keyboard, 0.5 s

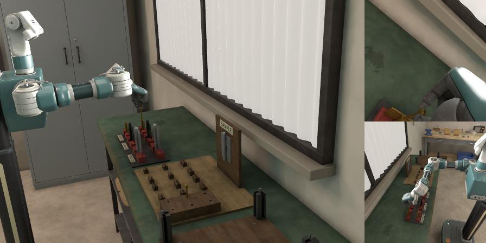R -240 563 1876, 2 100 -1, 95 -2 32, 0, tips 16 35 124, 17 56 126, 7 45 63, -10 43 56, -22 42 51. Base. Camera 1490, -2 33 95, 100 6 0

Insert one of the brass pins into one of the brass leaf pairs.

> a1 f16 w1 x1
